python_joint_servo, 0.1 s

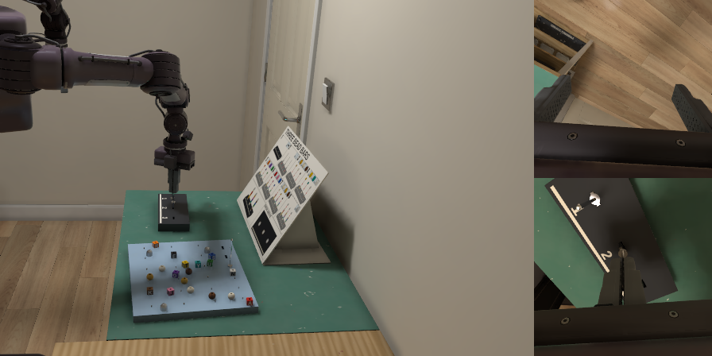R joints 88 15 -114 73 -66 5 -70, 531 -78 94, 0 0 -100, 64 -77 0, 2. L joints 3 121 0 127 -72 27 131, 350 374 320, 0 0 -100, 0 100 0, 110. Torso joints 808. Base. Camera -267 -1477 764, 59 72 -36, 79 -61 8
right.servo_j([1.538, 0.265, -1.982, 1.280, -1.157, 0.087, -1.221])
right.gripper.move(0.002)
left.servo_j([0.057, 2.119, -0.003, 2.223, -1.260, 0.463, 2.280])
left.gripper.move(0.110)
torso.move(0.808)
base.move(0.000, 0.000, 0.000)

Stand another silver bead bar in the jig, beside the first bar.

right.servo_j([1.533, 0.264, -1.983, 1.277, -1.153, 0.084, -1.219])
right.gripper.move(0.000)
